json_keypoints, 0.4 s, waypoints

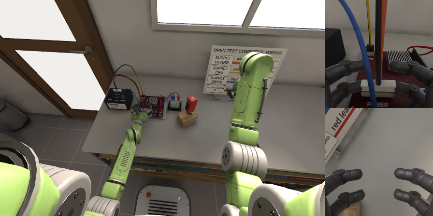R 549 -337 1081, 20 -28 -94, -82 -57 -1, 45, tips 18 -31 131, 18 30 131, -18 31 131, -18 -30 131. L 590 171 908, 95 -1 -30, 0 -100 4, 31, tips 19 23 130, 18 -24 131, -18 -32 132, -18 31 132. Base. Camera 105 6 1593, 58 5 -81, 9 -100 0
{"right": {"points": [525.4, -303.9, 1193.4, 576.1, -318.7, 1080.9, 522.7, -355.8, 1080.5], "thumb": [18.4, -30.7, 130.8], "index": [18.4, 30.3, 130.6], "middle": [-18.4, 30.6, 130.7], "ring": [-18.4, -30.2, 130.7]}, "left": {"points": [476.0, 172.2, 944.4, 590.4, 145.0, 909.4, 590.4, 196.1, 907.1], "thumb": [18.6, 23.3, 130.3], "index": [18.4, -23.8, 130.7], "middle": [-18.4, -31.7, 132.2], "ring": [-18.4, 31.2, 131.9]}, "base": [0.0, 0.0, 0.000]}

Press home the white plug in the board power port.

{"right": {"points": [525.3, -303.8, 1193.6, 575.9, -318.7, 1081.0, 522.7, -355.6, 1080.6], "thumb": [18.4, -31.0, 130.8], "index": [18.4, 30.0, 130.5], "middle": [-18.4, 30.7, 130.6], "ring": [-18.4, -30.2, 130.6]}, "left": {"points": [475.2, 170.0, 942.5, 589.4, 144.2, 905.6, 589.4, 195.4, 905.4], "index": [18.4, -24.0, 130.5], "middle": [-18.4, 3.2, 112.6], "ring": [-18.4, -2.8, 113.3]}, "base": [0.0, -0.1, 0.000]}
